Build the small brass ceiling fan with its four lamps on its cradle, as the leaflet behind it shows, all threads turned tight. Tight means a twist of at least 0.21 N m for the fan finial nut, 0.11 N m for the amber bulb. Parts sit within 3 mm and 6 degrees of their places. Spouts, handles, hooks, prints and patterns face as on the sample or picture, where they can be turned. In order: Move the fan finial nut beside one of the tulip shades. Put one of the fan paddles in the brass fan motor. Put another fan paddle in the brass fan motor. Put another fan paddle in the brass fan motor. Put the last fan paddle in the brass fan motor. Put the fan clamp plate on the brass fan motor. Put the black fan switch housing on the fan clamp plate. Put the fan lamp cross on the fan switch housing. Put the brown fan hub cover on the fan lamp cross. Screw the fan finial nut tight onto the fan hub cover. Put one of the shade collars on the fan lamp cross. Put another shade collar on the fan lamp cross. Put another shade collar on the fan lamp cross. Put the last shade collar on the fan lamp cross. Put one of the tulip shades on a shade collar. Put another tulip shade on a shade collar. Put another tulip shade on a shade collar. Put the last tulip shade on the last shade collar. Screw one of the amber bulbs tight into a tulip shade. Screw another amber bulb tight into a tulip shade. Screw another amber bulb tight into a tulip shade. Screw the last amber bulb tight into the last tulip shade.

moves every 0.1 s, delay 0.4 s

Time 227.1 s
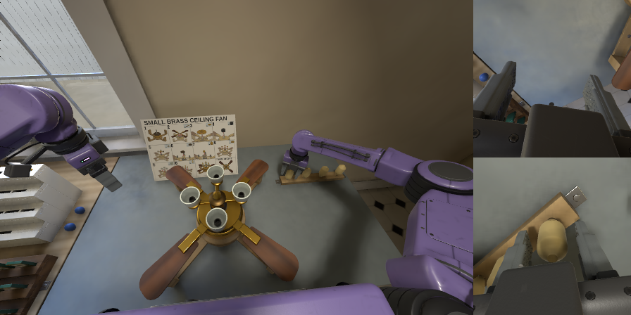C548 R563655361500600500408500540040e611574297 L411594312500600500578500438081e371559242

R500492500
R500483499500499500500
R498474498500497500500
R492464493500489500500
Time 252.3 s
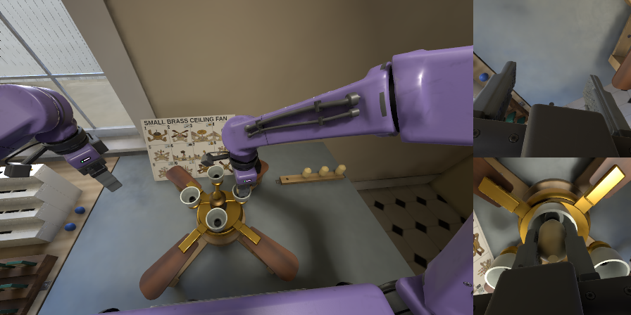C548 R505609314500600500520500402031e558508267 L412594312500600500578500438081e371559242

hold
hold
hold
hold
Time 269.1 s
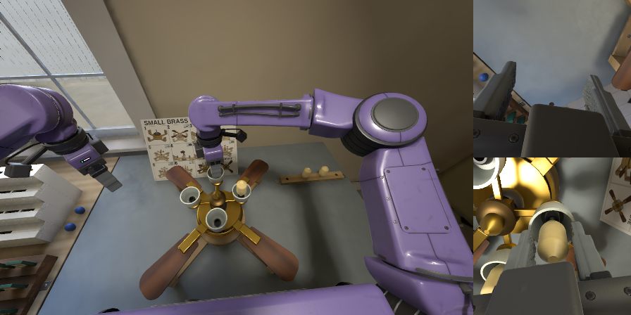C548 R483608332500600500460500592045e563544308 L411594312500600500578500438081e371559242

R500500500500430500500
R500500499500429500500e500530506
R500500499500429500500
R500500499501429500500e497529504
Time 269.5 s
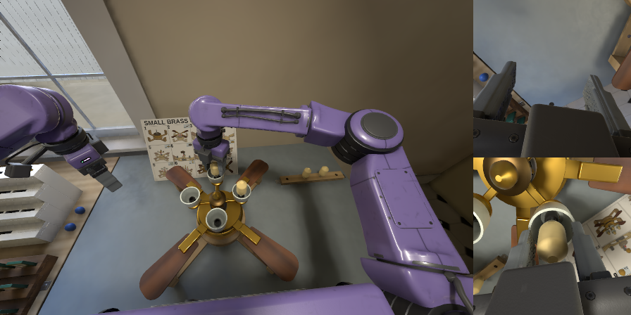C548 R483608332500600500404500529045e565554311 L411594312500600500578500438081e371560242

R500500500501430500500e496529503
R500501500500430500500
R500500500500430499500e492529501 Le500500501
R500500500500429499500
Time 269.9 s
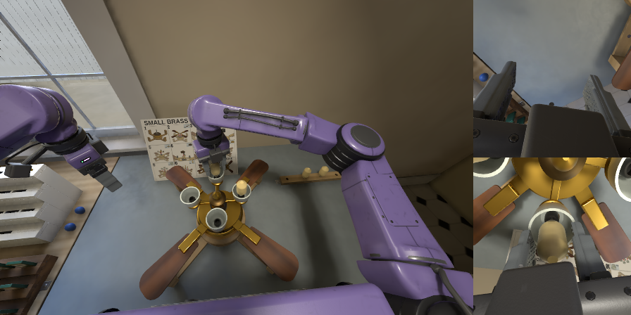C548 R483608332500600500416500446045e565564314 L411594312500600500578500438081e371559242

R500500499500432500500
R500501500500447500500
R500500500500465500479e494514499
R500500500500482500500
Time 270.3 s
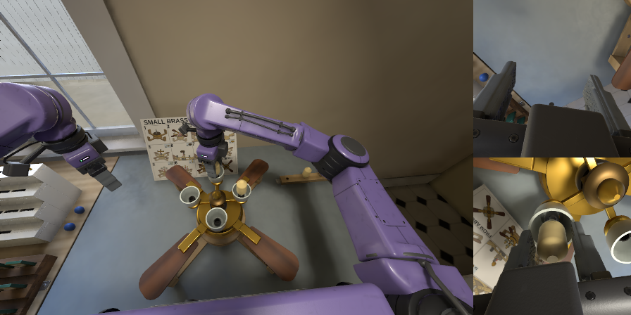C548 R483607332500600500476500403045e563573315 L412593312500600500578500438081e371559242

R500500499500493500500
hold
R500500500500500500492
hold
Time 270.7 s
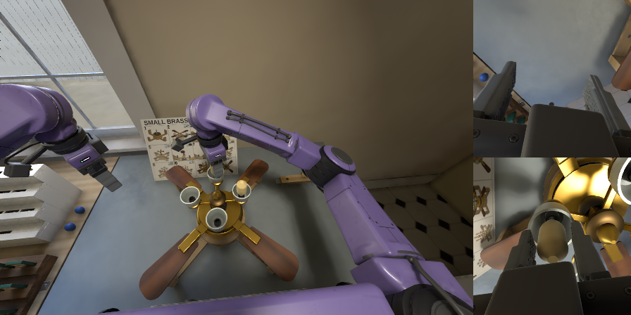C548 R483608332500600500553500415031e560581314 L411594312500600500578500438081e371560242

hold
R500500499500525500500
R500500500500550500500e508482501
R500500500500569500500
R500500500500572500500e509472500
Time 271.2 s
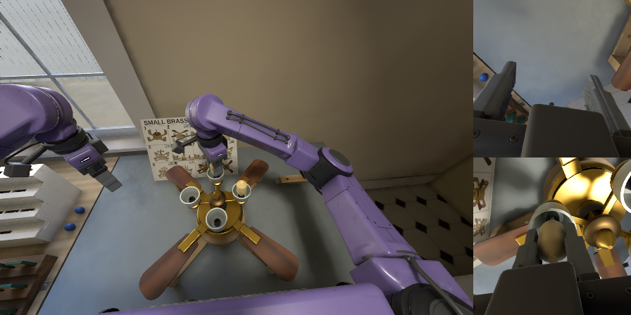C548 R483608332500600500558500419031e560582314 L411594312500600500578500438081e371560242

R500500500500572500500
R500500500500572500500e507470498
R500500500499573500500e505470497
R500500499499573500500e502473497
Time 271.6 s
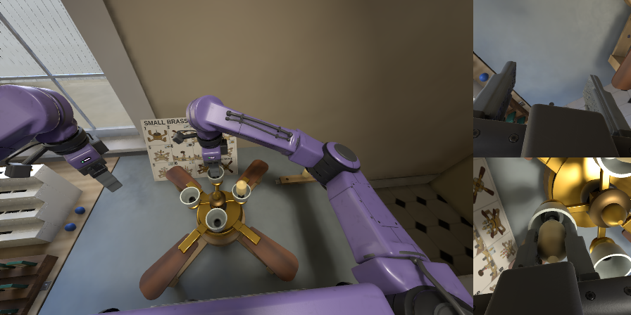C548 R483608332500600500515500401031e561578314 L411594312500600500578500438081e371560242

R500500499499573499500
R500500499499572500500e500473495
R500500499499572500500
R500500499500572500500e499472492
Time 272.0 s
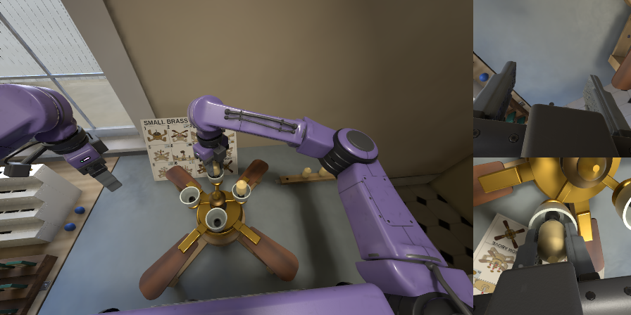C548 R483608332499600500425500434031e564567314 L411594312500600500578500438081e371560242

R500500499499573500500
R500500499500573500500e496472490
R500500499499573500500
R500500499500572500500e494474489
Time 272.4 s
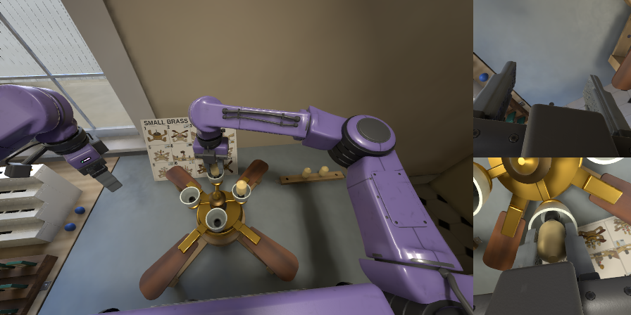C548 R483608332500600500401500516031e565557312 L411594312500600500578500438081e371560242

R500500499500572500500
R500500499500572500500e491474486
R500500499500572500500
R500500499500573500500e487475483
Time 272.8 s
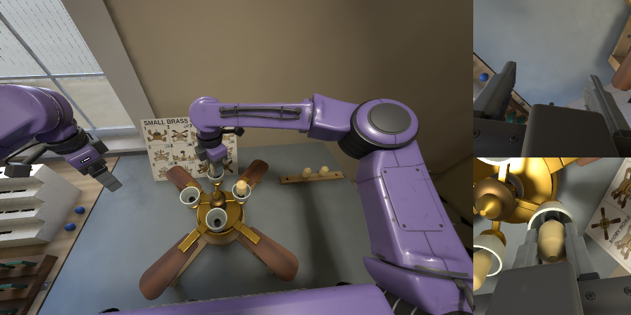C548 R483608332500600500450500587031e564547309 L411594312500600500578500438081e371560242

R500500499500573500500
R500500499500573500500
R500500499500572500500e482477480
R500500499500572500500
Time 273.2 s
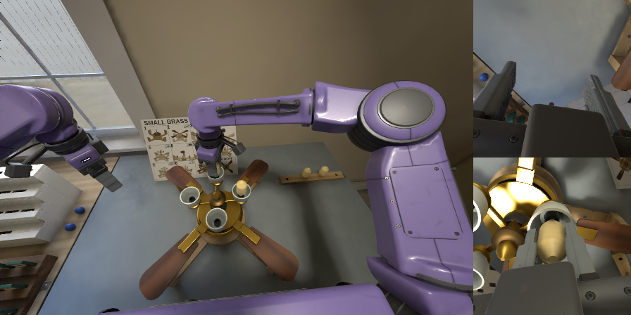C548 R483609332500600500535500594031e561537304 L411594312500600500578500438081e371560242

R500500499500572500500
R500500499500572500500e478483477
R500500499500572500500
R500500499500572500500
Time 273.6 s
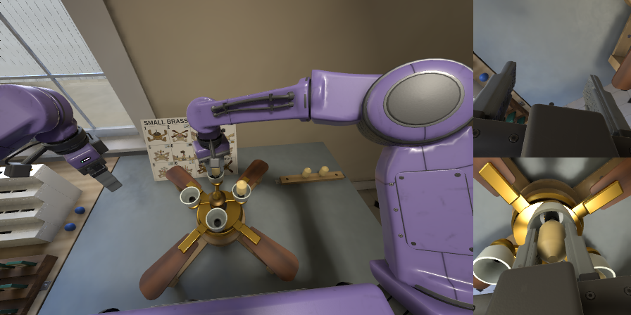C548 R483609332500600500591500542031e555528296 L411594312500600500578500438081e371560242

R500500499500572500500
R500500499500568500500e476491478
R500500499500548500500
R500500499500524500500
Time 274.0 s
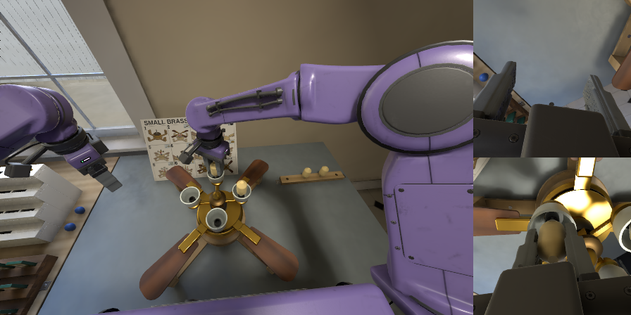C548 R483609332500600500585500447031e548522288 L412594312500600500578500438081e371560242

hold
hold
hold
R500500499500497500513
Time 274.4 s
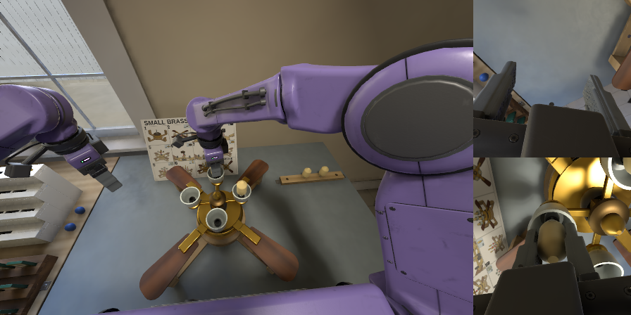C548 R483609332500600500527500404031e540519281 L412594312500600500578500438081e371560242

R500500499500491500500
R501500500500471500500
R501500500500449499500
R501499501500433500500e524510523
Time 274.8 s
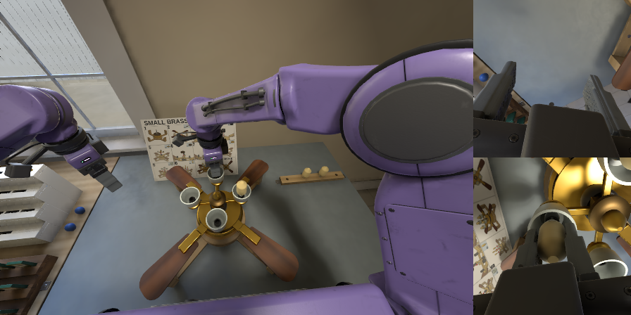C548 R483609332500600500525500403032e539518280 L411594312500600500578500438081e371560242

R500500500500428500500
R500500501500428500500e527515526
R501500500500428500500
R501500500500428500500
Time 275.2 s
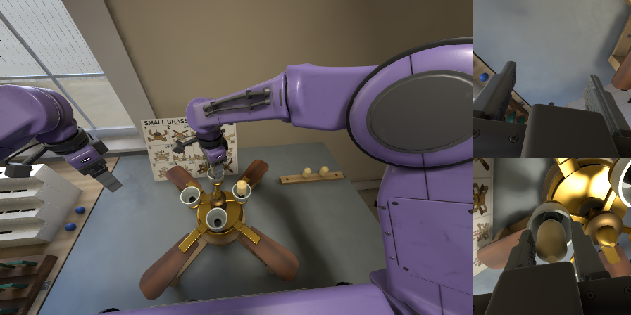C548 R483609331500600500561500420044e542519283 L412594312500600500578500438081e371560242

R501500500500427500500e521521523
R500500500500427500500
R500500500500428500500e518526522
R500500501500428500500
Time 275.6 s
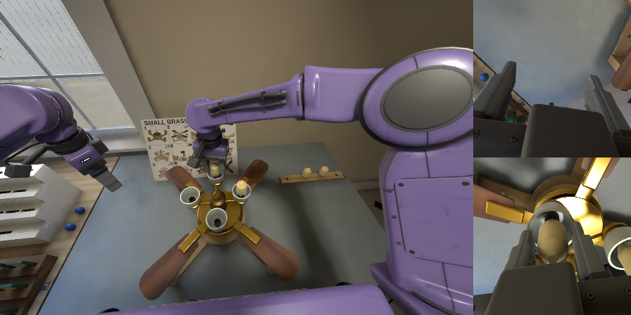C548 R483609332500600500600500496044e551524292 L411594312500600500578500438081e371560242

R500500500500428500500e515527519
R500500500500428500500
R500500500500428500500e511528516
R500500500500428500500
